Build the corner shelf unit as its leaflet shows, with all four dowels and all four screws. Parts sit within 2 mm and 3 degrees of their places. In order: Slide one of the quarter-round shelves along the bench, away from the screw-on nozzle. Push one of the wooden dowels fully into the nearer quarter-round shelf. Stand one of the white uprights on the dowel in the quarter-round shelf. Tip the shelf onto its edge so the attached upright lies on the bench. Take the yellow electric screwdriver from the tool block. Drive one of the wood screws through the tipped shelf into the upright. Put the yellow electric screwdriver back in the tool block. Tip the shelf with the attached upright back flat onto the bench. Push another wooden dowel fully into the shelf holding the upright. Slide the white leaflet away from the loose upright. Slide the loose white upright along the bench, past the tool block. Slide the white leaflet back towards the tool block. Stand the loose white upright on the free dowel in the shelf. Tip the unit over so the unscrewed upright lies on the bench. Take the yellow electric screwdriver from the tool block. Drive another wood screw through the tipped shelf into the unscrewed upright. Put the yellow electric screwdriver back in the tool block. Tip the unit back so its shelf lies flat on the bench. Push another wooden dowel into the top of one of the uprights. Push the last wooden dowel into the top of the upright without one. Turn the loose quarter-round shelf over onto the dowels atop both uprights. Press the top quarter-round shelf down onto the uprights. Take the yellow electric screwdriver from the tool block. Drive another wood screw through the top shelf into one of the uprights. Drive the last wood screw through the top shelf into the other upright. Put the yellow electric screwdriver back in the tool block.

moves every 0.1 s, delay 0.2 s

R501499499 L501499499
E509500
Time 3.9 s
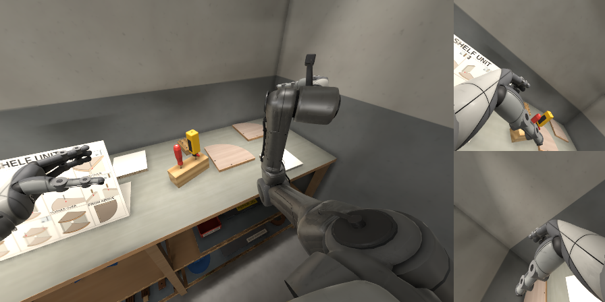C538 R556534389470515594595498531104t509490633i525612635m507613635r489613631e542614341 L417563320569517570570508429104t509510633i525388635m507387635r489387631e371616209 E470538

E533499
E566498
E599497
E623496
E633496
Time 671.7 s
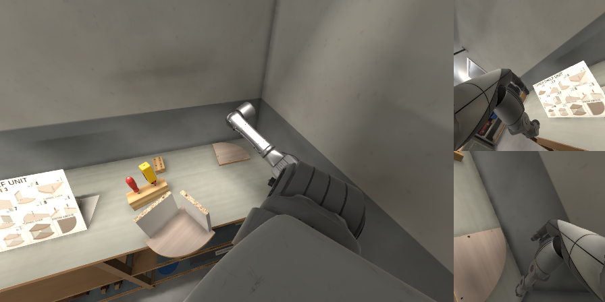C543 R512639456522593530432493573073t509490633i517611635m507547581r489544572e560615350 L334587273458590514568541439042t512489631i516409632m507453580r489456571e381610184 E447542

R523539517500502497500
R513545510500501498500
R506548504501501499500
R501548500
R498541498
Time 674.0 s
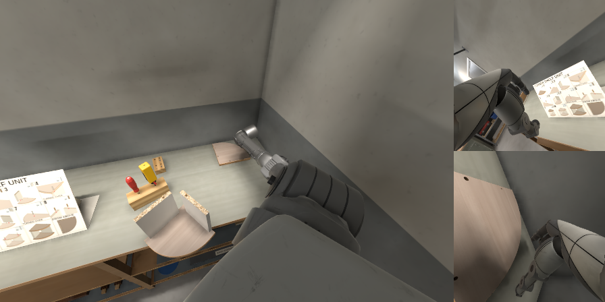C543 R527679468529591529435496576073t509490633i517610635m507547581r489544572e549617351 L334588273458590514568541439042t512489631i516409632m507453580r489456571e381610184 E447542

R497518497
R494509493501500500500
R493503488
R492500484500502500500
R490499477500504500500
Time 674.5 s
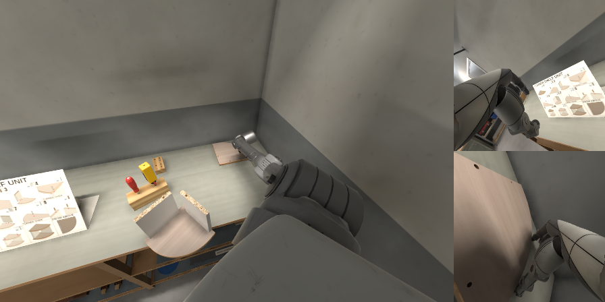C543 R526688467529591529435497576073t509490633i516611635m507547581r489544572e544618352 L334588273458590514568541439042t512489631i516409632m507453580r489456571e381610184 E447542

R487500471500506500500i501502499
R485500468500506500500
R484500468500506500500e494523473
R485500468500507500500
R484500468500507500500t500501500i502503499
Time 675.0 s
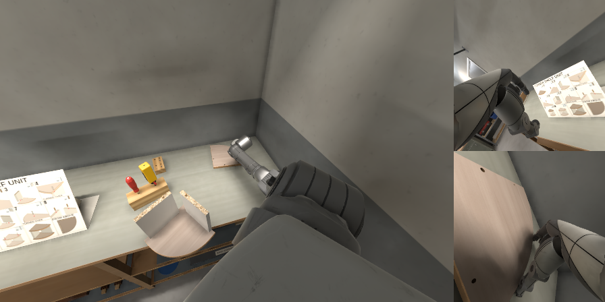C543 R519688453532591526443496582073t509489633i515610635m507547581r489544572e546630338 L334588273458590514568541439042t512489631i516409632m507453580r489456571e381610184 E447542

R482500468500507499500i503503499
R481500468500507499500i503504499
R482500470499506500500
R482500473499505500500i503504499
R485500478500504500500
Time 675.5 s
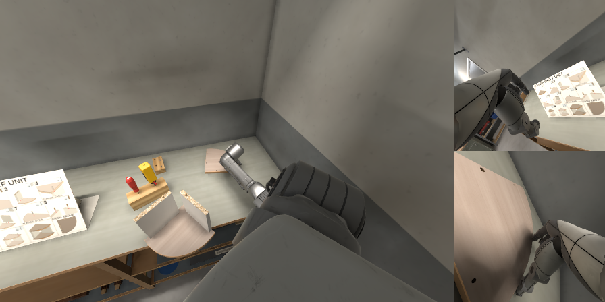C543 R511688438534591523453496588073t509490633i516612634m507547581r489544572e542638327 L334587273458590514568541439042t512489631i516409632m507453580r489456571e381610184 E447542

R490499484500503499500
R498493493i502500500
R504484500
R505471501i500499500
R503459500i498501499
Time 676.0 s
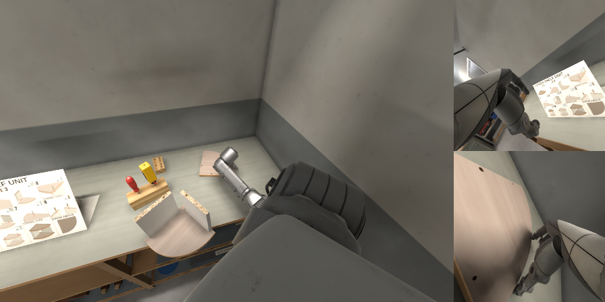C543 R507686431536591521458496591073t509490633i518612634m507547581r489544572e538642320 L334588273458590514568541439042t512489631i516409632m507453580r489456571e381610185 E447542

R501453499i498502499
R500453499
R500463499
R500475499
R500486500
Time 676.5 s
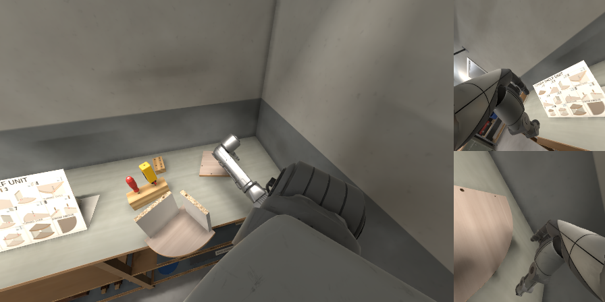C543 R508664431536591521458496591071t509490633i517609635m507547581r489544572e541639325 L334587273458590514568541439042t512489631i516409632m507453580r489456571e381610185 E447542

hold
hold
hold
R501499498
hold
R501494499e498494501 L501494498e500495501
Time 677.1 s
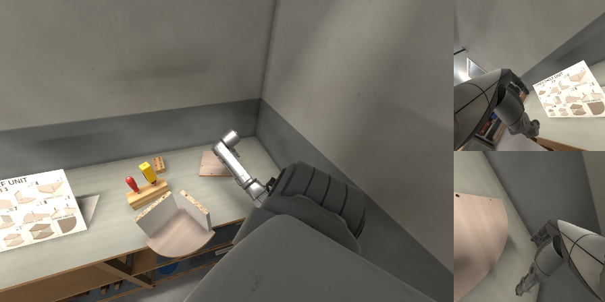C543 R508660431536591520458496591071t509490633i517609635m507547581r489544572e541639326 L334587273458590514568541439042t512489631i516409632m507453580r489456571e381610185 E447542

R500485499e498485502 L501486499e500486501
R500478499e498479502 L501478499e500479501
R501476498e498477502 L501476498e499477501
R501476499e498478502 L500477498e500478501
R500481499e498480501 L500482498e501481500
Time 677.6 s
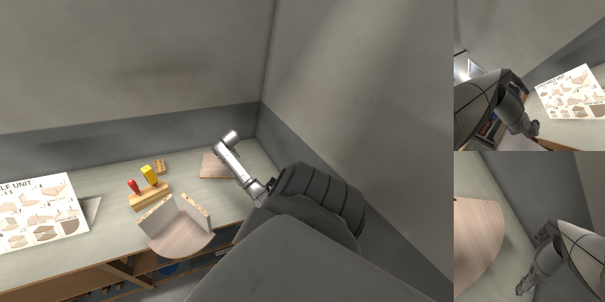C543 R508660431536591520458497591071t509490633i517609635m507547581r489544572e541639326 L334587273458590514568541439042t512489631i516409632m507453580r489456571e381609185 E447542

R500490499e498488501 L500491499e501490500
Re499496501
hold
hold
L501498498
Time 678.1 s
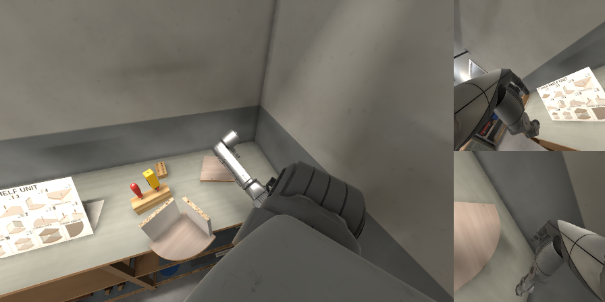C543 R508661431536591520458497591071t509490633i517609635m507547581r489544572e541639326 L334588273459590514568541439042t512489631i516409632m507453580r489456571e381610184 E447542

R500498499500501501500
R494500499500502502500
R485502500499504504500
R473504502498507506500
R462505503498509509500
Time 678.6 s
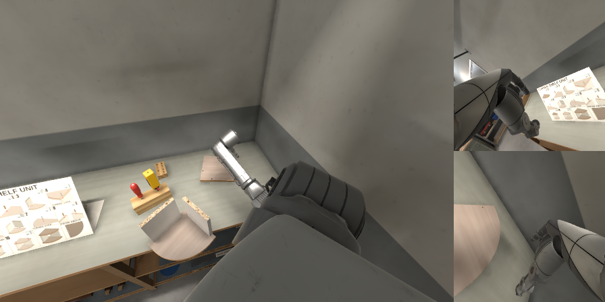C543 R506661431535592519460496592071t509490633i517609635m507547581r489544572e540639326 L334588273458590514568541439042t512489631i516409632m507453580r489456571e381610184 E447542

R455507504498511510500
R453508504498512511500
R452508504498512511500
R452508503498512512500
R452507503498512512500
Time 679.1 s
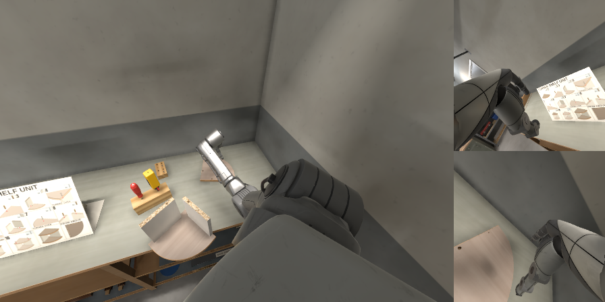C543 R484666433521597509479495598071t509490633i517609635m507547581r489544572e521637329 L334588273458590514568541439042t512489631i516409632m507453580r489456571e382610184 E447542

R452508504498512512500
R454513504498511511500
R457518503498510510500
R470527502499507507500
R485536500500504504500
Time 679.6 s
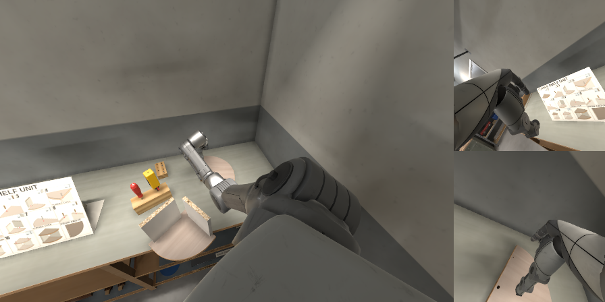C543 R457672436502600502502498600071t509490633i517609635m507547581r489544572e500630332 L334588273458590514568541439042t512489631i516409632m507453580r489456571e382610184 E447542

R497535499
R501525499
R503513499
hold
hold
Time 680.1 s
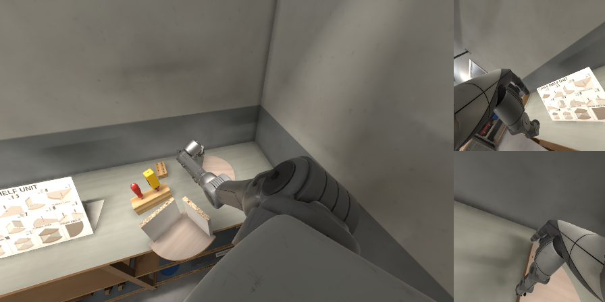C543 R450688436497600501507499600071t509490633i517609635m507547581r489544572e494626334 L334588273458590514568541439042t512489631i516409632m507453580r489456571e382610184 E447542

hold
R501499499
hold
R501504499
R501511499
R501519499
R501524499
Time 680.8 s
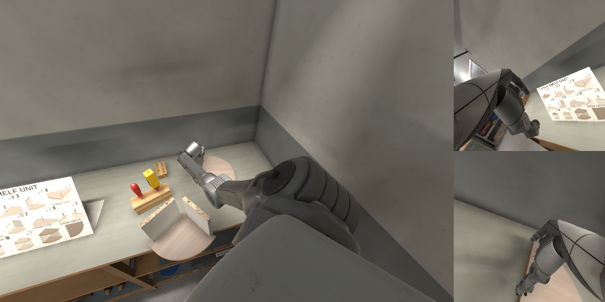C543 R451690436497600501507499600071t509490633i517609635m507547581r489544572e494625334 L334588273458590514568541439042t512489631i516409632m507453580r489456571e382610184 E447542

R505520499
R509511499
R514504499500501501500
R518500501500504501500
R524499504500508500500
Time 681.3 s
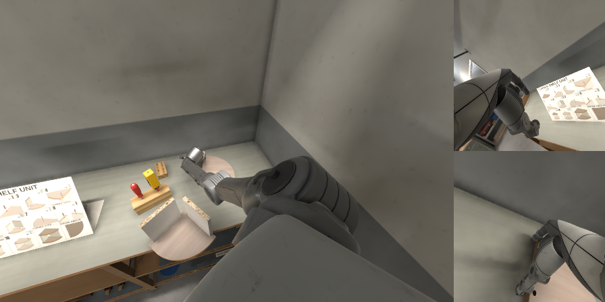C543 R452700436497600501507499600071t509490633i517609635m507547581r489544572e494624336 L334588273459590514568541439042t512489631i516409632m507453580r489456571e382610184 E447542

R531499506500511500500t500499500i499504499
R535499506500512500500
R537499505500513500500i499505498
R537499503500513500500
R536498502500513500500i498503499
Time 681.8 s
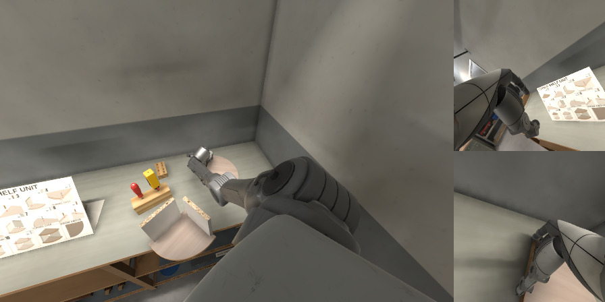C543 R467700439496600501524500597073t509490633i517611635m507547581r489544572e501627336 L334588273459590514568541439042t512489631i516409632m507453580r489456571e382610184 E447542

R537499500500513499500
R536498498500513499500i498500500
R536499496500513499500
R536499494500513500500i499499500
R536499493500513500500i499499500
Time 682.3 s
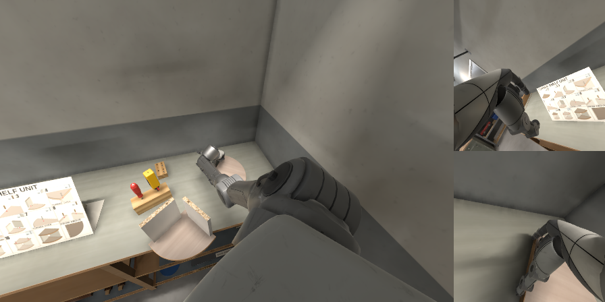C543 R484700440496600502544500590075t509490633i516614633m507547581r489544572e506629336 L334588273458590514568541439042t512489631i516409632m507453580r489456571e382610184 E447542

R536499491500513500500i499499500
R535499490500513499500i499499500
R534499488500513499500
R533499486500513500500i499499500
R533499484500513500500
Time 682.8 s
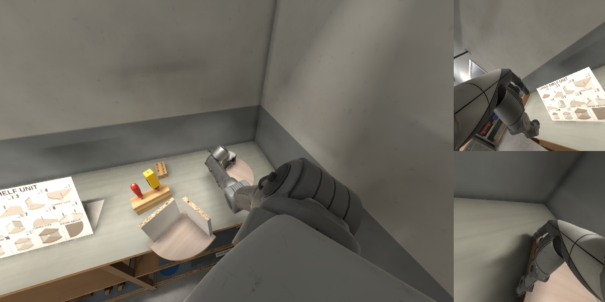C543 R503700437497600503565500576074t509490633i516613634m507547581r489544572e513633332 L334588273458590514568541439042t512489631i516409632m507453580r489456571e382610184 E447542

R533499483500513499500
R532499482500513499500i499499500
R530499481499513500500i500498501
R527499480499512500500i500496501
R522499483500510499500i500495501
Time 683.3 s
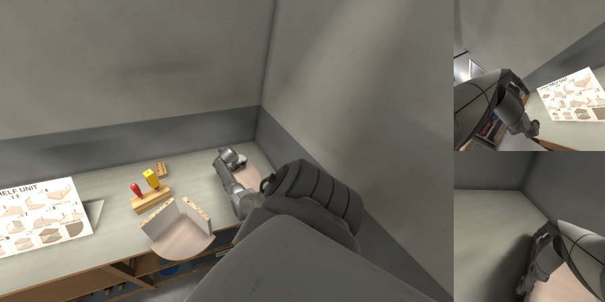C543 R522700429498600504582500557074t509489633i516612634m507547581r489544572e519639325 L334588273458590514568541439042t512489631i516409632m507453580r489456571e382610184 E447542

R516499487500507499500i499495501
R509499492500504500500t500501500i499496501
Ri499496501
Ri499496501
Ri499497501
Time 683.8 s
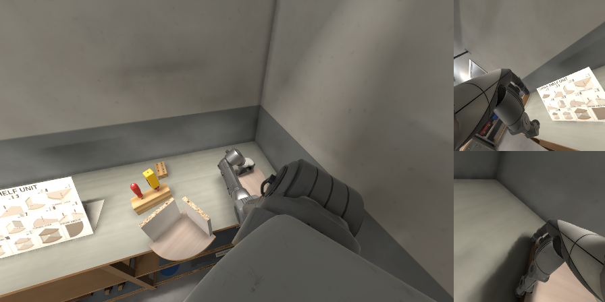C543 R531700423498600504589500545071t509489633i517607635m507547581r489544572e521641322 L334588273458590514568541439042t512489631i516409632m507453580r489456571e381610184 E447542

hold
Ri500506499
Rt500499500i501509498
hold
R501499499
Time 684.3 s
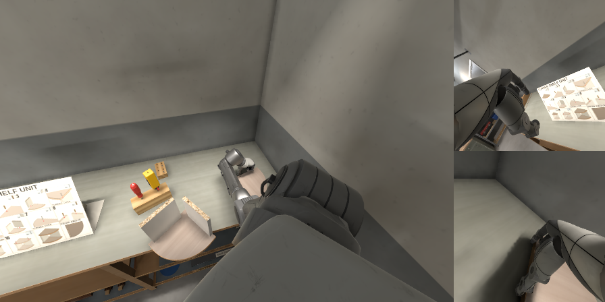C543 R531700423498600504589500545070t509490633i516606636m507547581r489544572e521641322 L334588273458590514568541439042t512489631i516409632m507453580r489456571e381610184 E447542

R503499498500501500500
R507499493500503500500
R512498488500506500500
R518498482499509499500
R522498478499511499500i498501499
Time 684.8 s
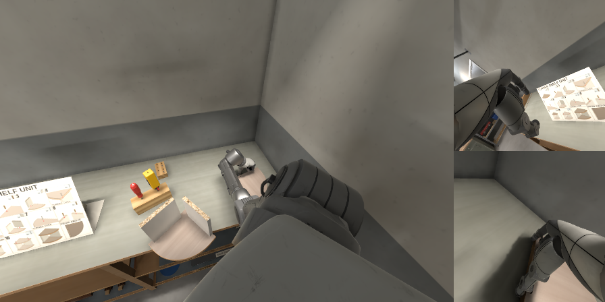C543 R532700422498600504590500543073t509490633i517611635m507547581r489544572e522641321 L334588273458590514568541439042t512489631i516409632m507453580r489456571e382610184 E447542

R523499474500512499500
R522499473500512500500
R521499472500512500500i499504499
R519499471499512500500t500501500i499505498
R518499470499512500500i499505498
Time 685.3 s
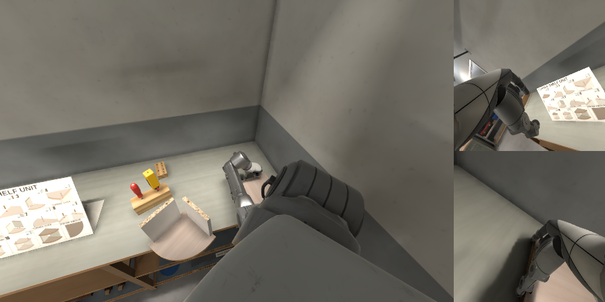C543 R542700411500600504597499525072t509489633i517609635m507547581r489544572e523644314 L334588273458590514568541439042t512489631i516409632m507453580r489456571e381610184 E447542

R517499470500513499500i499503499e503505484
R515499470500513499500
R514499469499512500500t500499500
R513499468499512500500
R510499467500512500500i499500500
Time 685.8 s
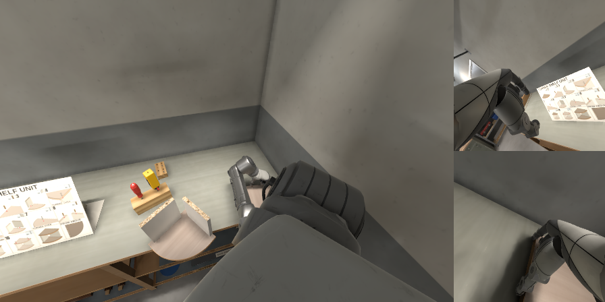C543 R552700396501600504600499502073t509491633i516614634m507547581r489544572e525647305 L334588273458590514568541439042t512489631i516409632m507453580r489456571e381610184 E447542

R509499468500512500500t500499499
R508499471499510499500i499499500
R506499478499508499500
R503498487500505500500
R502494499500503500500i500499500
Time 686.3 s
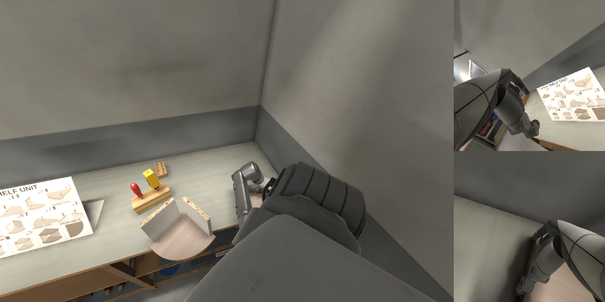C543 R557700380501600504598499481074t509491633i516614634m507547581r489544572e523649295 L334588273458590514568541439042t512489631i516409632m507453580r489456571e381610185 E447542

R501487510
R497478519t500500501
R494472523
R493467527
R493466527
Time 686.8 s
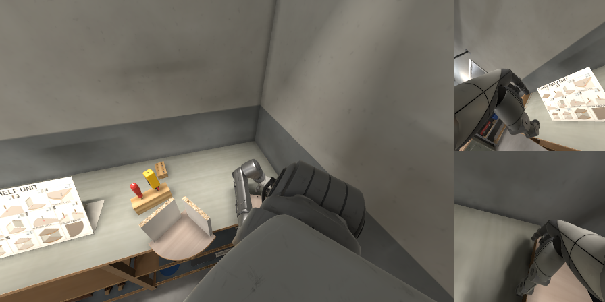C543 R558695381502600503597499476074t509489632i516612634m507547581r489544572e522648298 L334588273458590514568541439042t512489631i516409632m507453580r489456571e381610185 E447542

R493468526
R494472522
R496479516
R497486510
hold
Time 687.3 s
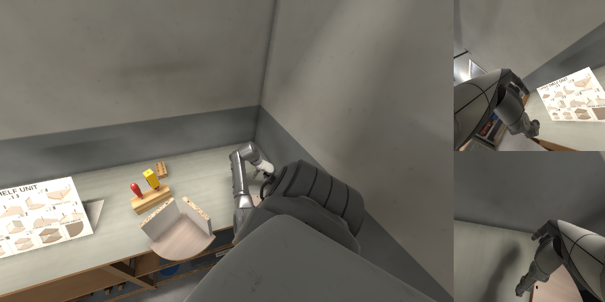C543 R554678394502600503597499476073t509490633i516612634m507547581r489544572e519644313 L334588273458590514568541439042t512489631i516409632m507453580r489456571e381610184 E447542

R500497500
R501499499
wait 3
R501500499
hold
hold
